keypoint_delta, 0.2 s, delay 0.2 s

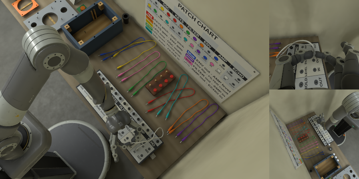R -29 1076 94, 47 51 -72, -85 3 -53, 3, tips 0 -15 157, 30 95 176, 0 12 159, -30 95 176. Base. Camera 1184, -2 95 32, 100 2 0

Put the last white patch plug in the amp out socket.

R500504500497501499505500504t500516490i500500500m500474482r500500500 B500500500
